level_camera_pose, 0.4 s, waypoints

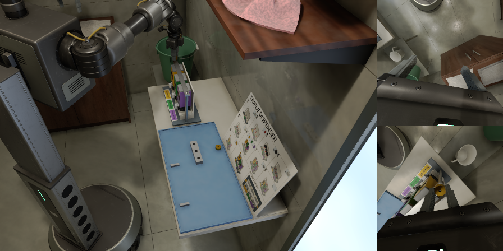R -62 886 1361, 0 100 0, 33 0 95, 26. L -591 681 1483, 0 100 0, -88 0 47, 110. Camera 1941, 1 72 69, 100 -1 0
R484721590500600500533500595026 L352670621500600500412500547110

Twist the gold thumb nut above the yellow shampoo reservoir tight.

R485722590500600500592500538015
